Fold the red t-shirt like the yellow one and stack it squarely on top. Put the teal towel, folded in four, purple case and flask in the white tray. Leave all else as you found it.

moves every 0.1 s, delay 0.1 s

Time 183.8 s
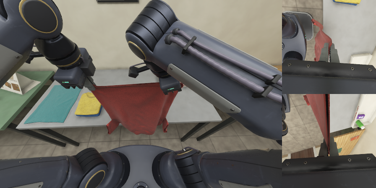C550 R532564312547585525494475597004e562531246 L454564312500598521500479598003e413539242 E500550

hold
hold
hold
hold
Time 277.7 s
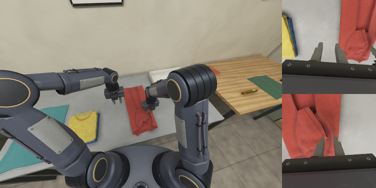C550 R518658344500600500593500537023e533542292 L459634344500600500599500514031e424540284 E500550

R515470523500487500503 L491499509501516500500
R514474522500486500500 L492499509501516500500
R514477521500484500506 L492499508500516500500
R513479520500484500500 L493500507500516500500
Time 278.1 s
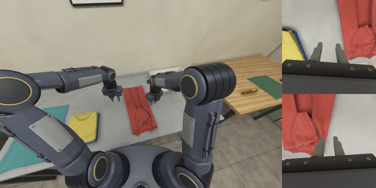C550 R524646353500600500583500556029e541541293 L455634348500600500599500490034e422541286 E500550

R511480520500485500503 L494500507500515500500
R511481521500484500500 L494499507500516500500
R511483521500484500503 L493499507500516500500
R510486520500485500500e503505510 L493499506500515500503
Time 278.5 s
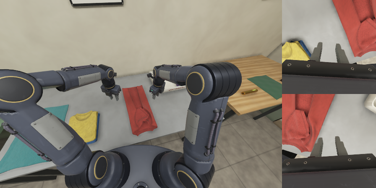C550 R529639362500600500568500573035e546542296 L452634351500600500594500467034e420543287 E500550

R509487520501485500500 L494499505500515501500
R508490518501486500500 L495499505501514500500
R507493515500488500503 L497500504500511500500
R505495511500492500500 L497500502500508500500
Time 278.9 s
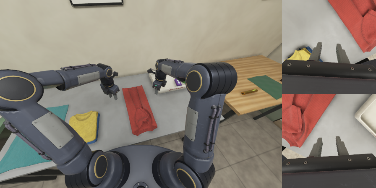C550 R532635370500600500552500586038e547544300 L450634354500600500586500449037e419544289 E500550

R502497507500495500500 L498499501500505500500
hold
hold
R501499499
hold
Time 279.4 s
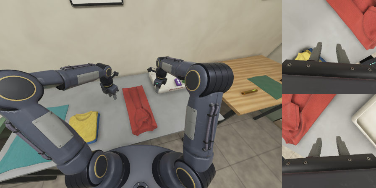C550 R533634372500600500548500588038e547545301 L450634354500600500584500445037e419544289 E500550

B500499501
B502494510
B506485527
B510475545
L503500500500501501500 B513468556
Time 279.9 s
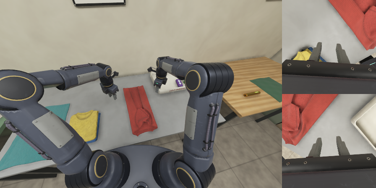C550 R533634372500600500548500588038e548545303 L450634355500600500584500446037e420544288 E500550

B515464562
L501499499500500500500 B514467559
B512472550
B508481534
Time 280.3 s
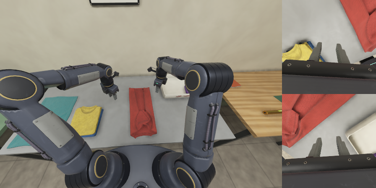C550 R533634372500600500548500588038e547545302 L449634354500600500584500445037e419544288 E500550

B503491516
hold
hold
hold
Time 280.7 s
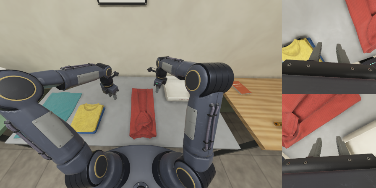C550 R533634372500600500548500588038e547545301 L450634354500600500584500445037e419544289 E500550

hold
hold
hold
hold
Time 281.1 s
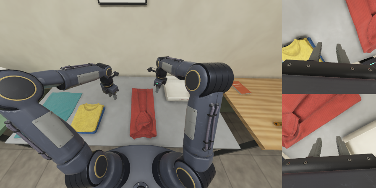C550 R533634372500600500548500588038e547545301 L450634354500600500584500445037e419544289 E500550

R500499501500499500500 L504499503500502500500
R500500505500498500500 L508500509500504500500
R499501510500496501500 L514501518500507499500
R498501515500495501500 L520501526501511499500
R498503519501493501500 L525503533501514499500
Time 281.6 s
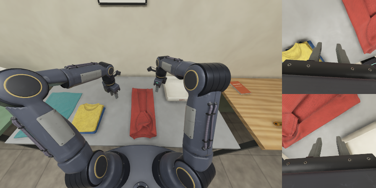C550 R533634375499600499544501590038e547548305 L454634360501600500579499439037e421548297 E500550

R497505522501492502500 L529505537501516499500
R497508522501491502500 L527507536501517498500
R496510522501491502500 L527509536502518498500
R496511521501491502500 L524511534502518498500
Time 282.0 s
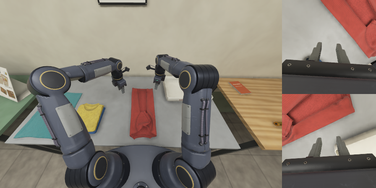C550 R531637385497600500533501594038e546555312 L465637375503600500562498422037e427557311 E500550

R496512520501491502500 L523513533501518499500
R496514520501491501500 L521515531501518499500
R495516520501491501500 L520516530502518498500
R495518519501491502500 L517517528502517498500
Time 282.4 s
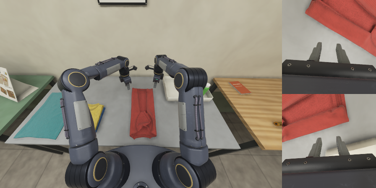C550 R529643394495600500521501598038e545564320 L474643389505600500540498408037e435569323 E500550

R495519518501491502500 L516518526502517498500
R496520518501491502500 L514520524501517499500
R496520517501491501500 L512521523501517499500
R496522516500493501500 L510522522501515499500
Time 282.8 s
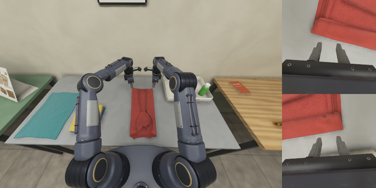C550 R527651402492600500507500600038e545576327 L481651400507600500515499401037e444583331 E500550

R495524515500494501500 L508523520502513499500
R496527513 L506526516501508499500
R496526510 L504527512
R497520506501500500500 L502521507
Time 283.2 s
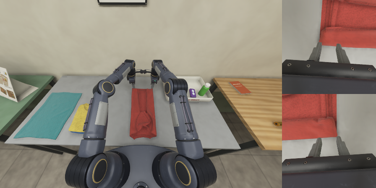C550 R526662408492600499500501600038e543590332 L484662408509600499500499400037e454598335 E500550

R498513503 L501513503
R499506501 L500505500
hold
hold
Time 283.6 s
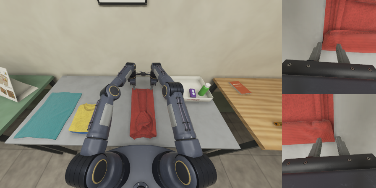C550 R525667410492600500500500600038e542594334 L484667411509600500500500400037e456602336 E500550

hold
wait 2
R499498498
L499499497
hold
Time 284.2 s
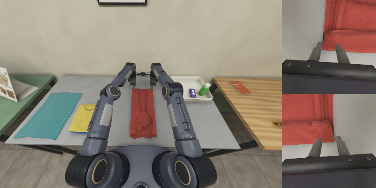C550 R525667410492600500500500600038e542594333 L484667410509600500500500400037e456602336 E500550

hold
hold
R501502498 L500501499
R501504498 L499504500
R501509498 L499509501
